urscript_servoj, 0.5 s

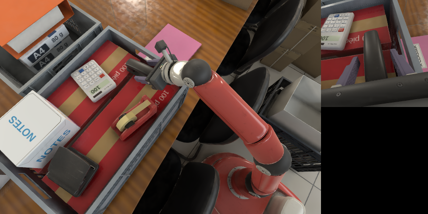R joints -7 18 -10 53 10 58 172, 699 20 245, 77 7 -63, 9 -100 0, 66. Torso joints 194. Camera 454 265 808, 20 -29 -94, -79 -61 2
servoj([-0.1163, 0.3109, -0.1755, 0.9313, 0.1707, 1.0193, 3.0030])
rq_move(102)
set_torso([0.194])

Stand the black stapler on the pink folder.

servoj([-0.1170, 0.3099, -0.1757, 0.9319, 0.1701, 1.0159, 3.0024])
rq_move(254)
